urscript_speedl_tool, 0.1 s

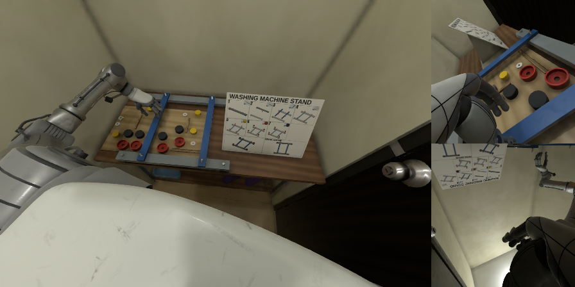R 282 526 -152, 49 -82 28, -60 -9 80, 104, tips 9 -10 133, 25 112 135, 7 113 135, -11 113 131. L -340 604 553, -1 100 3, -99 -1 10, 42, tips 14 -21 134, 25 -80 135, 6 -80 135, -11 -80 131. Base. Camera 718, 0 85 53, 100 0 0

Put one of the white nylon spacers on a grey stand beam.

speedl(in_tool([0.000, 0.000, 0.000, 0.00, 0.00, 0.00]), a=5) # right
rq_move(0) # right
set_thumb([0.000, 0.000, 0.000]) # right
set_index([0.000, 0.000, 0.000]) # right
set_middle([0.000, 0.000, 0.000]) # right
set_ring([0.000, 0.000, 0.000]) # right
speedl(in_tool([0.000, 0.000, 0.000, 0.00, 0.00, 0.00]), a=5) # left
rq_move(151) # left
set_thumb([0.000, 0.000, 0.000]) # left
set_index([0.000, 0.000, 0.000]) # left
set_middle([0.000, 0.000, 0.000]) # left
set_ring([0.000, 0.000, 0.000]) # left
set_base([0.000, 0.000, 0.00])
